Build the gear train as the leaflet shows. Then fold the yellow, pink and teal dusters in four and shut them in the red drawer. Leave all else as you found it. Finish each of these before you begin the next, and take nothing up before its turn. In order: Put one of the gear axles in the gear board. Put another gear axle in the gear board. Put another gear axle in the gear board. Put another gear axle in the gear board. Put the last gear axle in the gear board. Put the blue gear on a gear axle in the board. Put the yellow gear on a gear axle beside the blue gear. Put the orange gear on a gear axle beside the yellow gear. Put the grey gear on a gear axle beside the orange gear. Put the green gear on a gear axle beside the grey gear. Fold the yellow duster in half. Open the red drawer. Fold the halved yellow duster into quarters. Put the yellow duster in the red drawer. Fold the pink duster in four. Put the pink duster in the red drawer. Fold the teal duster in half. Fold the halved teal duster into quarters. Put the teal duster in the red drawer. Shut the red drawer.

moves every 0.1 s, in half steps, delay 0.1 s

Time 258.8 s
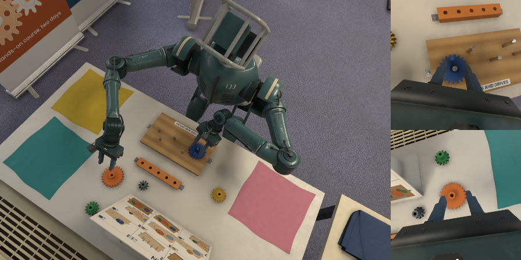C564 R420767326473584453413500550047e426724427 L518772351457584467440500580042e598718320

L517476461e556490504
L524486448e572496508
L531494434
L536498425
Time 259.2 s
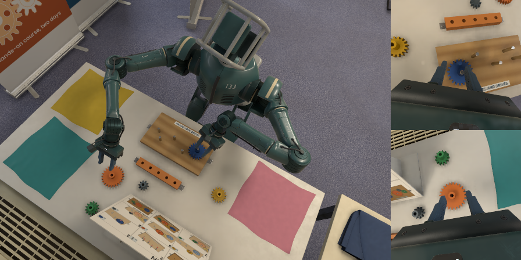C564 R420767326473584453413500550047e426724427 L521767343457584467440500580042e608716321

L538500421
L536500421
L536500421
L536500421
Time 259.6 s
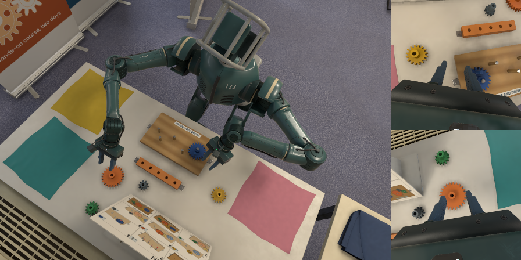C564 R420767326473584453413500550047e426724427 L529767327457584467440500580042e625720325

L536500423
L534502426
L531510438e535504519
L526518450
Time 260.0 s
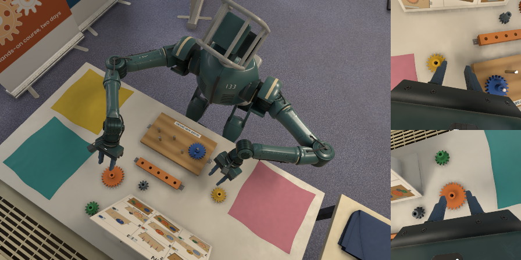C564 R420767326473584453413500550047e426724427 L537767311457584467440500580042e635724330

L519524461
L514532473500500500500
L512532481
L509526487
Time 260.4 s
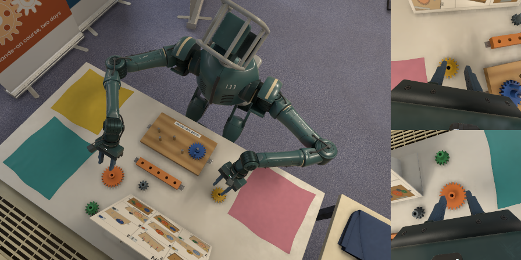C564 R420767326473584453413500550047e426724427 L542772303457584468440500580042e639725332

L507518490
L504512494
hold
L500502500
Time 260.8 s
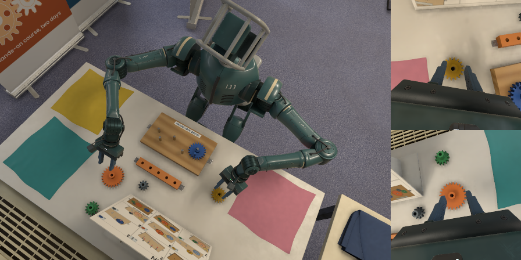C564 R420767326473584453413500550047e426724427 L543776300457584467440500580042e640727333

hold
hold
L500504500
L500508498
L502514498
